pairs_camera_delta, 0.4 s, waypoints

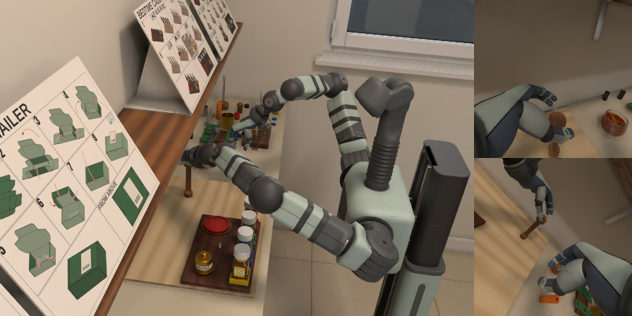R 9 -38 1643, -6 86 50, -97 -17 19, 14, tips 13 21 104, 13 58 105, 5 37 62, -8 34 55. L -159 -3 1600, 7 16 99, 99 12 -9, 56, tips 13 -5 104, 20 -73 105, 5 -74 105, -8 -34 55. Base. Camera 977, 6 -86 -51

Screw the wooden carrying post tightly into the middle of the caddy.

R: position x=+0 y=+0 z=+0 thumb thumb_x=+0 thumb_y=+0 thumb_z=+0 index index_x=+0 index_y=-1 index_z=+0 middle middle_x=+0 middle_y=-1 middle_z=+0 ring ring_x=+0 ring_y=+0 ring_z=+0 | L: position x=+0 y=+18 z=+6 rotation rx=+0.4 ry=-0.1 rz=+0.2 grip=-14 thumb thumb_x=+0 thumb_y=-7 thumb_z=+0 index index_x=+0 index_y=+8 index_z=+0 middle middle_x=+0 middle_y=+8 middle_z=+0 ring ring_x=+0 ring_y=+0 ring_z=-1 | base forward=+0 left=+0 turn_left=+0.0
